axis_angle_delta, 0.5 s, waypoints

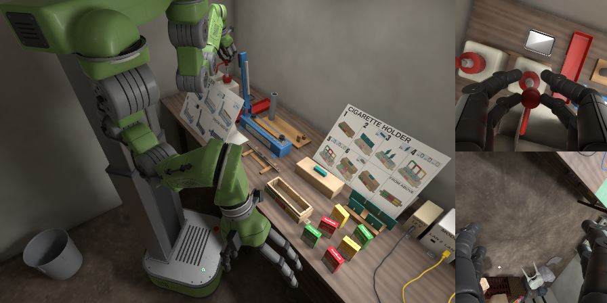R 438 -405 360, 37 -21 -90, 91 -12 40, 126, tips 18 -74 147, 18 74 147, -18 74 147, -18 -74 147. L 81 701 303, 13 28 -95, 91 -42 0, 23, tips 19 19 147, 18 -19 147, -18 -20 147, -18 20 147. Base. Camera 434 -629 898, -19 70 -69, 97 25 -1

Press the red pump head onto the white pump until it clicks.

right position: 0.1 0.0 0.0; rotation: 0.59 0.79 -0.14 0.1; middle: 0.0 0.0 0.0; ring: 0.0 0.0 0.0
left position: -0.2 0.0 -0.3; rotation: -0.62 0.44 0.65 0.4; gripper: 2.2; thumb: 0.0 0.0 0.0; index: 0.0 0.0 0.0; middle: 0.0 0.8 -0.2; ring: 0.0 -0.8 -0.2
